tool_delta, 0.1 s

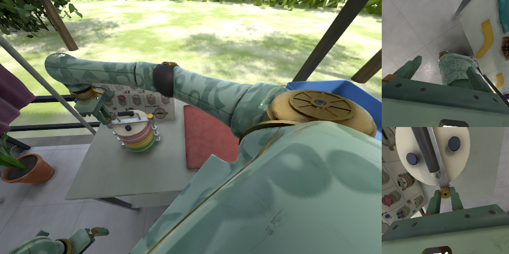R -349 390 351, 0 100 1, 9 1 -100, 23. L -357 616 -58, 0 100 0, 65 0 76, 110. Base. Head -50 52. Camera 1385, 0 78 62, 100 0 0

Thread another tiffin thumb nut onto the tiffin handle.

R501501505500500480494 L500500500 B500500500
